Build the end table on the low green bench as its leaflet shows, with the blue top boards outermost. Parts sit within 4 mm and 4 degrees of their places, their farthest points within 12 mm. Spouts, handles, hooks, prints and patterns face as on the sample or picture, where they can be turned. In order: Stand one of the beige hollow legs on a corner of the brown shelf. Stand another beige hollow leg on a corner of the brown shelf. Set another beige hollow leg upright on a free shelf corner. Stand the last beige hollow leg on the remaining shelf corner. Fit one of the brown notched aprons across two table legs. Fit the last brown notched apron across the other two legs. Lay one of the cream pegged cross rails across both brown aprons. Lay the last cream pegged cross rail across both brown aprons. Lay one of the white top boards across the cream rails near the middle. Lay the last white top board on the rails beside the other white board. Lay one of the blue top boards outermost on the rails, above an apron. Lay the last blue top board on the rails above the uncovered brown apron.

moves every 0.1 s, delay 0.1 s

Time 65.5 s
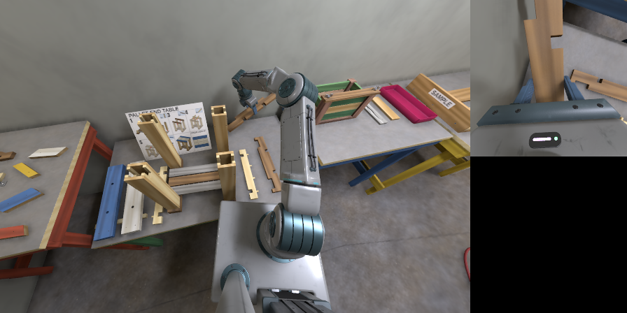C557 R519660434534592517560493420059e540573353

R493457484503485487500e494464480
R491456484504484487500
R489456483503484487500
R489456483503484486500
R488456483503484486500
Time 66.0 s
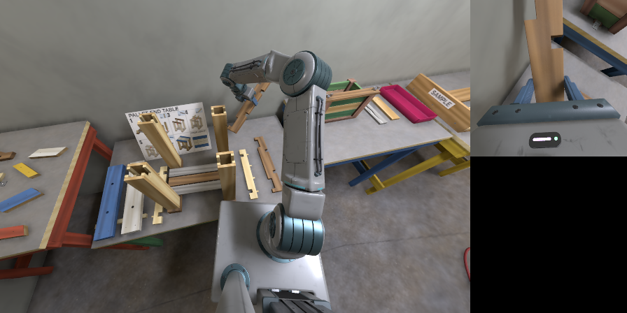C557 R516638425548582533575481437059e537554343

R486456482504485486500
R485457481504485487500e492473474
R484458480504486487500
R483459479503486486500
R481459479504486486500
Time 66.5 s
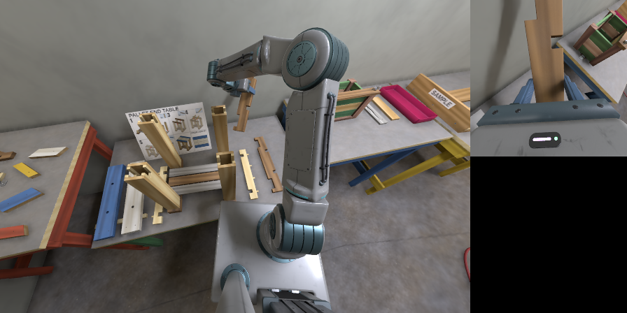C557 R509617416554566552583465457059e532539329

R480460478504486487500
R479462478504486487500
R478464478504486486500
R476465478504486486500
R475467477504486486500
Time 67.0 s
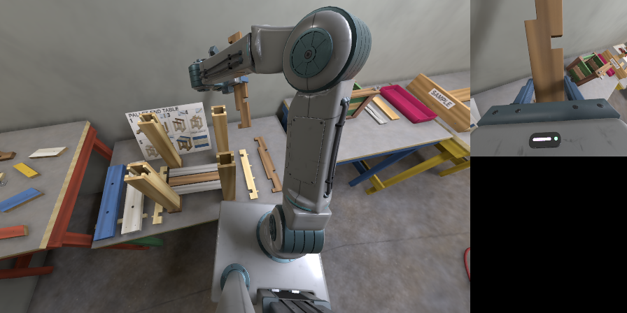C557 R498597405553549569581447476059e527528314

R474469477504486487500
R473472478504486487500e497491478
R472475478505486487500
R472479478505486486500
R470481478505486486500
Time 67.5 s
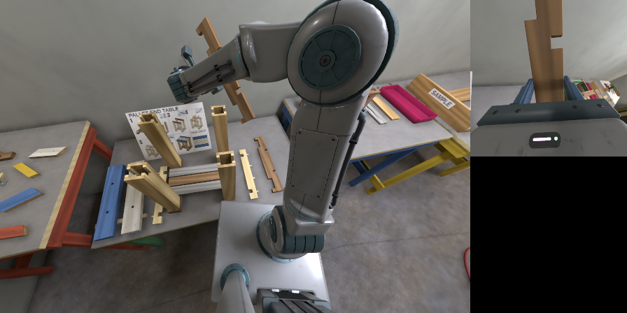C557 R485582394543532585570430491059e524522301

R470485479504486486500
R470488479504486487500
R470493479505486487500
R470496480505486487500
R470500482504486486500
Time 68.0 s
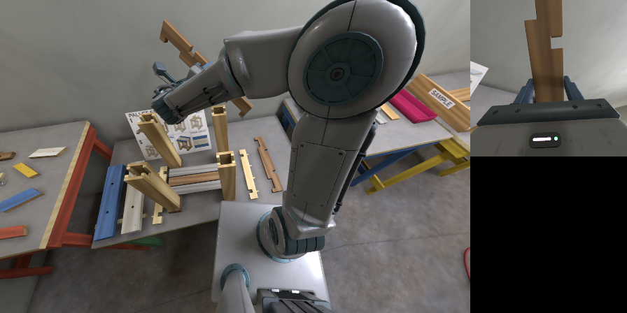C557 R469575383525516595552415500059e522520293

R471503483504486486500
R472508484504486487500
R473511485504486487500
R475515486504486487500
R477518487504486486500
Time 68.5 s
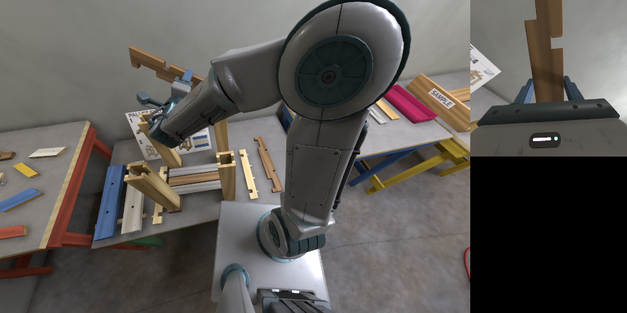C557 R454578374503505600530405504059e519520294

R479521489504486486500e494507517
R482523491504486487500
R487524494504487488500
R491524496503488489500
R495521498502493493500
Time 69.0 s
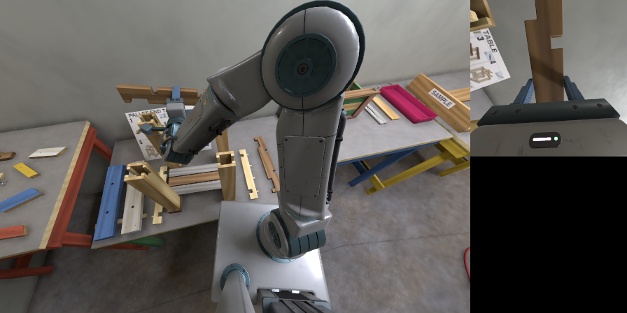C557 R444589368479500598505400501059e515524302

R498518499501497497500
R500511500
hold
R501499500
hold
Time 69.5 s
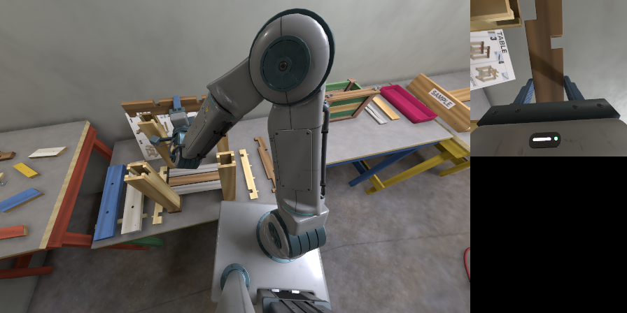C557 R443596368472500596498400500059e513527307

hold
R500501500
R500503499
R500505499500499500500
R501505499
R501506499
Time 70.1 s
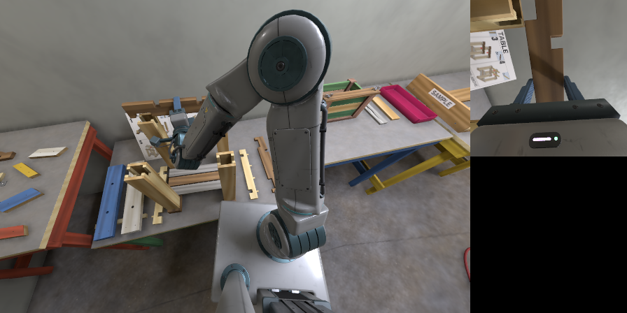C557 R443598367471501596498400500059e513527308

R500508500500500499500
R500511500
R500513500
R500515499
R500516500
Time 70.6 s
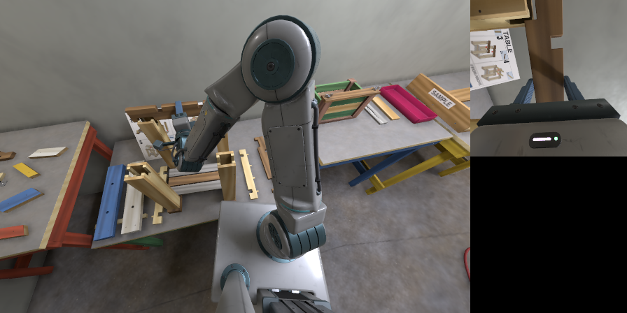C557 R443602367471501596498400500059e510530312

R501514500e494511515
R501515500
R501513500
hold
R501504500
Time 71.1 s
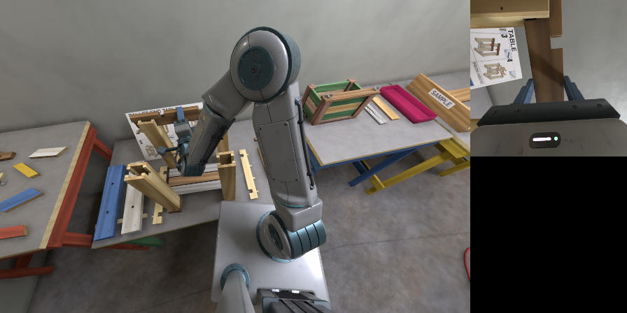C557 R443608367471499596495400498059e507534318

hold
R501504500
R501508500
R501514500
R501519500
R501522500
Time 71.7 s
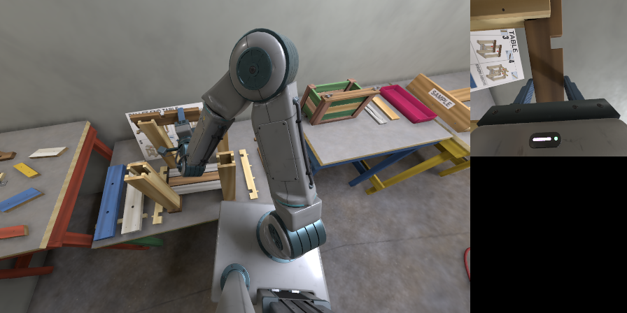C557 R442610367471499596498400498059e505537321

R501521500
R501519500
R501515500
hold
hold
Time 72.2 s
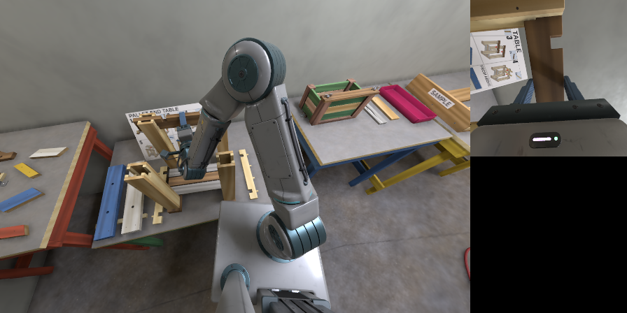C557 R442614368471498596499400497059e502540324

R501512501
R501510501
R501507501
R501504500497500498519
hold
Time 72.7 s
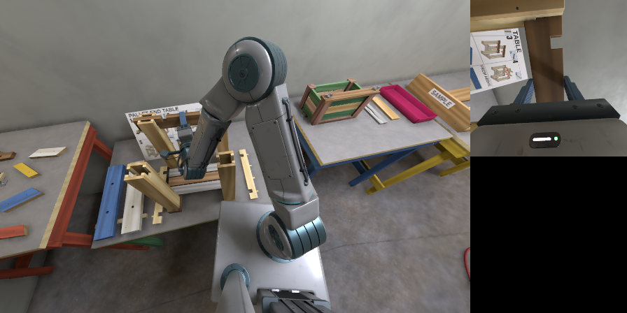C557 R443614368471498596499400498060e503539323

hold
R500499500
R500499499499500500500e502500502
R502499493e502499500
R505498484
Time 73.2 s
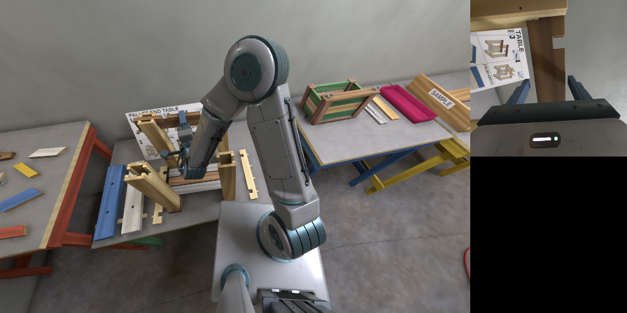C557 R443615366471501596498400501078e504539322

R509490473499501501500
R512481467497503501500
R516469468494505503500
R519463473491508504500e532462444
R521464483488510506500
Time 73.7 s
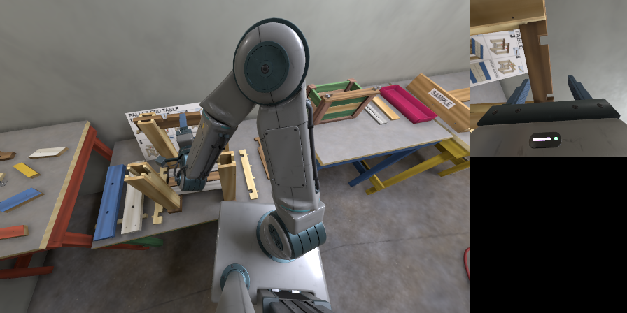C557 R449605353475506597501400506078e508530310

R522471492486512506500
R523478500486512507500
R524483504486512507500
R526488507486512506500
R527493509486512506500
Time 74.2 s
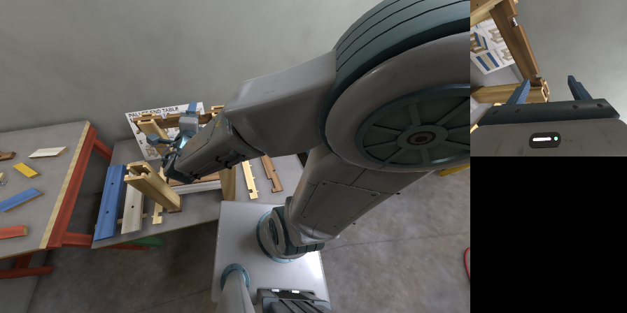C557 R461593351494527596515405528078e523516276

R530498512486512507500
R532502513486512507500
R533507513487512507500
R535512514487512507500
R538518514486512507500
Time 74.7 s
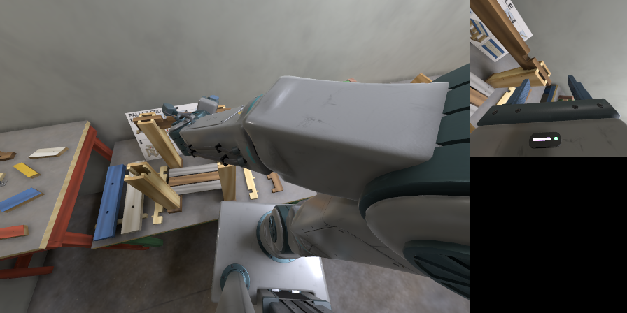C557 R477594357509550586534417544078e526516258

R540522514486513507503
R540527513487513507500
R540532513487513507500
R541536511487512507500
R541539510487512507500
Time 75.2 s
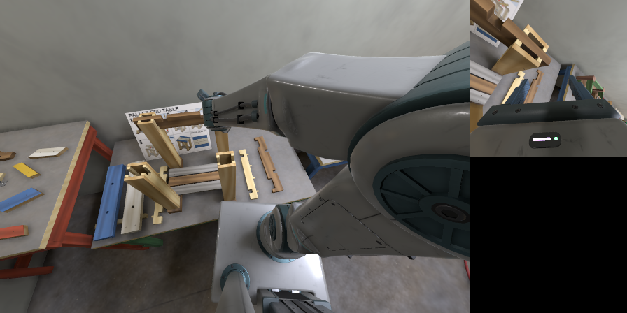C557 R499609364519572567557436553081e527515266

R540542509487512506500
R538545508487512506500
R536546506488512506500
R534547505488512507500
R532547504488511507500
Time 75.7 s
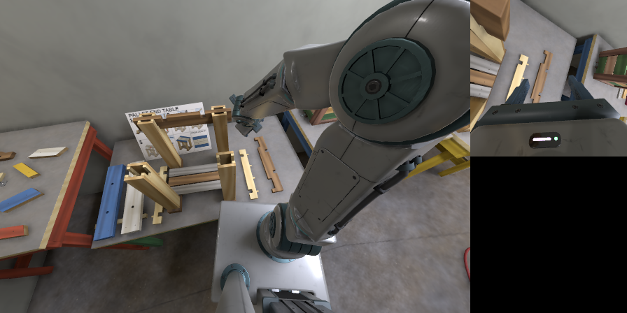C557 R516629368522586547572454551081e530516282

R530549504487511507500
R529550502487511506500
R527550502487512506500
R525551501487512507500
R523551501487512507500
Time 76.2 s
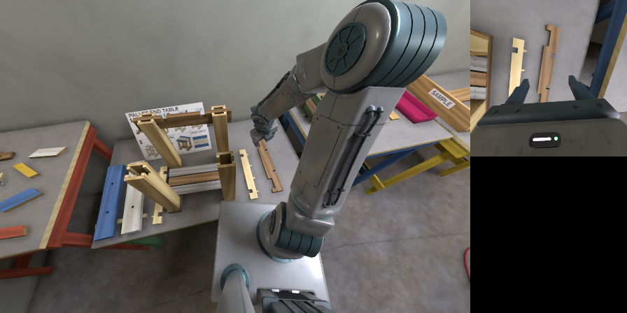C557 R532657369517597519588477542081e542528313

R521552500487512507500
R518550499487511507500
R514547498487511507500
R511543498488510507500
R507533498491508505500
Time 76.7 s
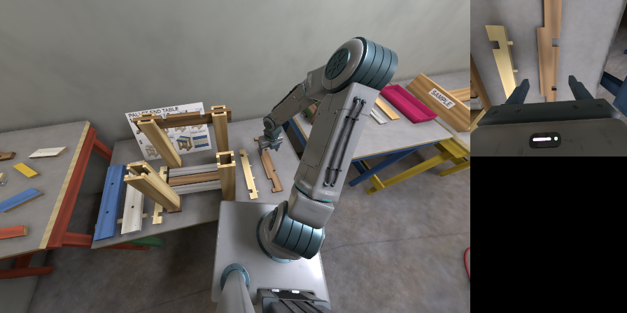C557 R540682368506600493596496526081e559548333

R504522498494505503500
R501510499
hold
hold
hold
hold
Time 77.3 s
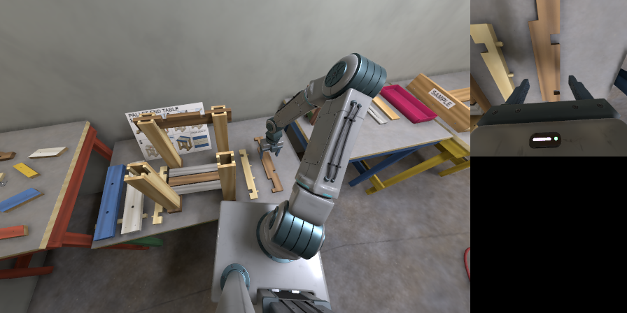C557 R541688368503599488598500522081e562554337

R500508500
R500516499
R500526499500501500500
R500530499
R501527499
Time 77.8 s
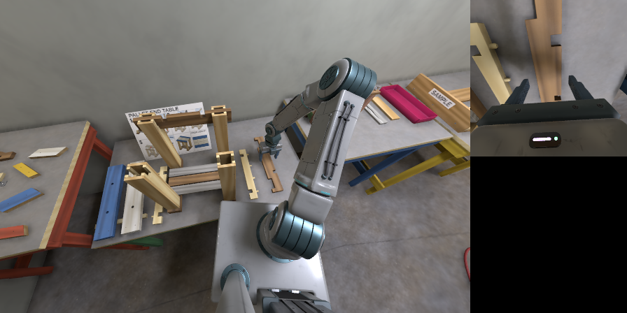C557 R541695368503599488598500521081e562558340

R501520499
R500510500
R500504500
hold
R500499500500500500460
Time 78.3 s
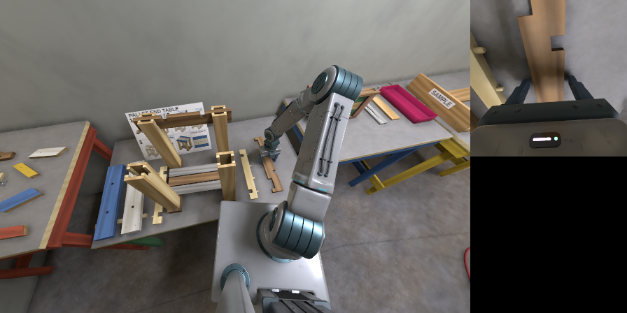C557 R541702368502599488598500521081e561564345

R500499500500500500460
R500500500500500500460
R500500500500500500490
R500499500500500500490
R500494500500500500490
R500487500
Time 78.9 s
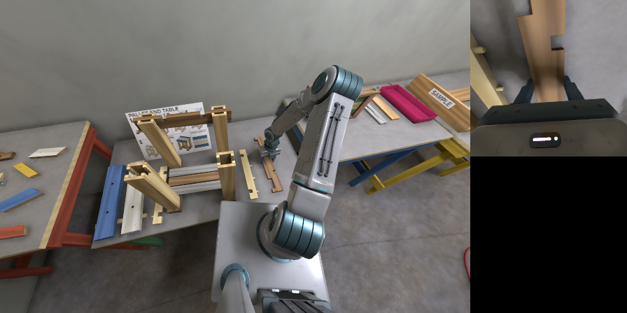C557 R541702368502599488598500521059e561564345

R500478500
R500472500
R500474500
R500481500
R500490500
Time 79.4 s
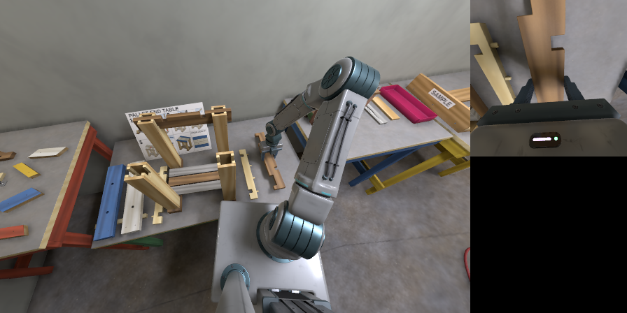C557 R542691368503599488598500521059e562557339

hold
hold
hold
R500495501502499499500
R499488502505498497500
R498479504509497494500
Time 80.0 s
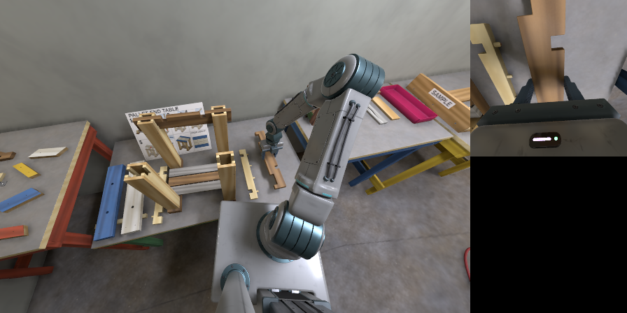C557 R541689368504599489598499522059e562554337

R497472507512496492500
R496467508514495490500
R495464509515495489500
R494462509516495489500
R493461508516495489500
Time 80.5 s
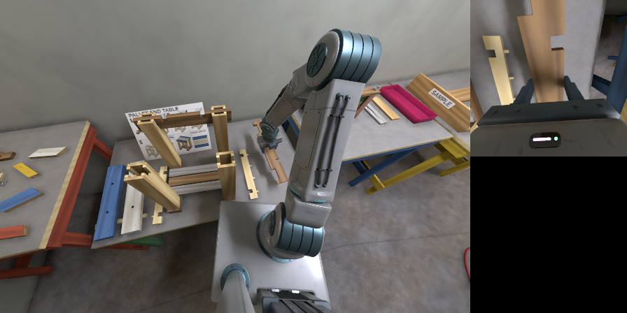C557 R540673372519597513594478527059e544539329

R492460507516495489500
R491459507516496489500
R490458507516496489500
R490457507515496489500
R488455506515496489500
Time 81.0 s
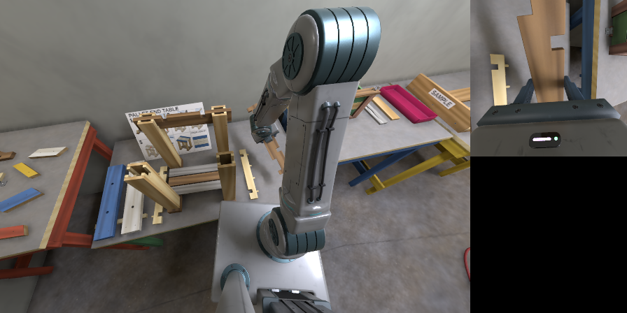C557 R535651376535583544584451524059e524525309

R486453504515496489500
R484451503516496488500
R482450502515496488500
R479449500515495488500
R476447497514495488500
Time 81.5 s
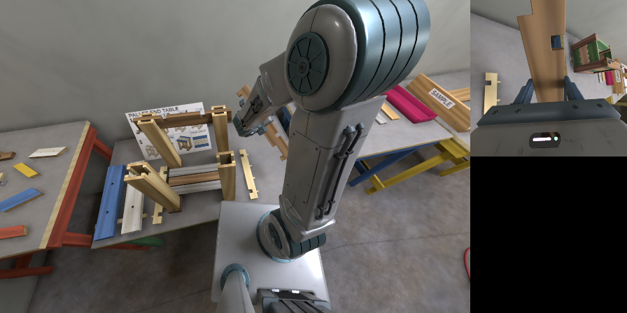C557 R528628377545562564572432515059e522520296

R474447494513495489500
R471449492512496489500
R469452488510495490500
R466455485509495490500
R464459480507495491500
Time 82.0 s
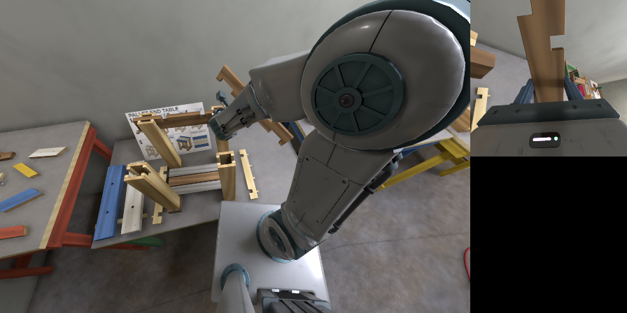C557 R511600372548536580555416505059e524516279

R462464477505494491500
R460469472503493491500
R460474468503493492500
R459481465502492492500
R459487463501491492500
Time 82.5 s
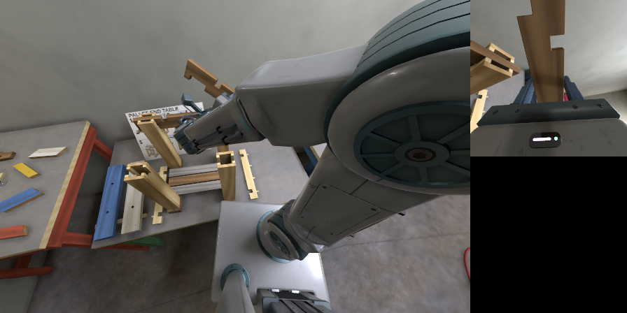C557 R493586360543524587542409504059e524516273

R460492461500490491500
R461496459501489491500
R461501458501488490500
R462505457502487490500
R464508457503486490500
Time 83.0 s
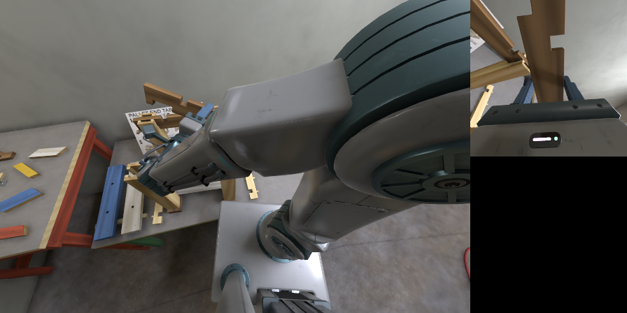C557 R473583339529517594525404509059e522516271

R466510457504485489500
R468512459505485489500
R471513462506485490500
R476514468507486491500
R482516474506488492500
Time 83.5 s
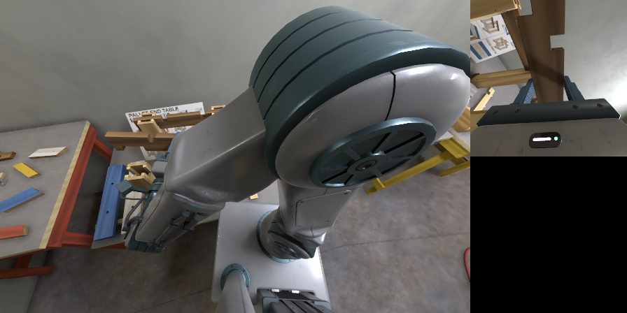C557 R455589317503503600504400503059e507519275

R490517485504493495500
R496517494
R500511500
R500504501500500500500
hold
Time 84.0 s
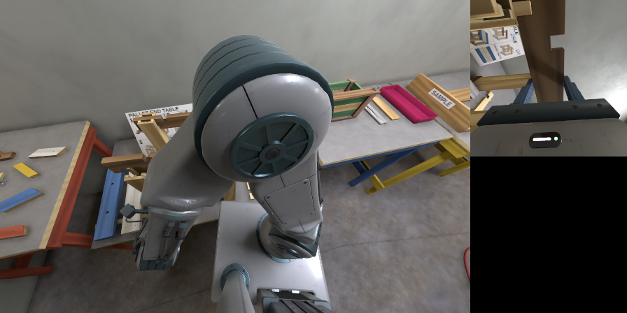C557 R452596312497500600499400500059e498523277

hold
R501502500
R501504499501500500500
R501505499
R500505499
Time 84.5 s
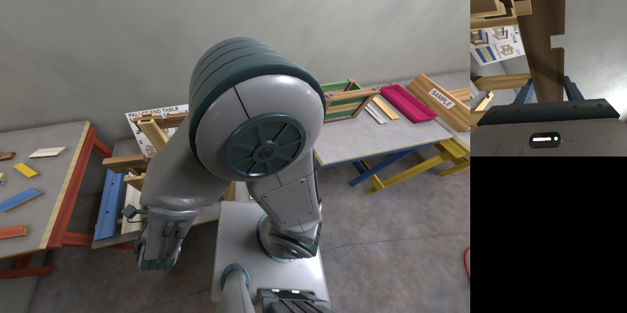C557 R452597312496499600499400499059e496523278

R501506499
R501508499e492503498
R500511500e489505497
R500514500e486506497
R500515500e485507496
